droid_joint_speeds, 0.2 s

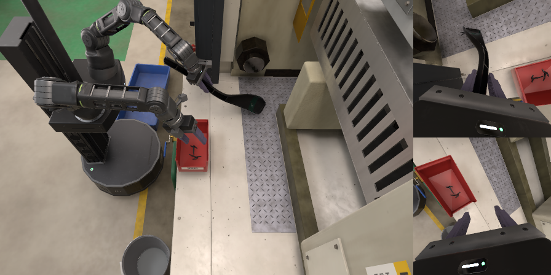R joints 65 20 63 84 142 -61 -76, 589 -420 1085, 42 0 -91, 88 -26 41, 68. L joints -25 54 20 62 125 -72 24, 641 -76 1019, 39 12 -91, -43 -85 -30, 32. Torso joints 541. Camera 627 -937 1937, 1 53 -85, 100 0 1

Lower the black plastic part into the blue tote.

[0.00, 0.00, 0.00, -0.01, 0.00, -0.01, 0.00, 0.38, -0.12, -0.22, -0.01, 0.38, 0.07, -0.05, 0.22, 1.00, -0.004]
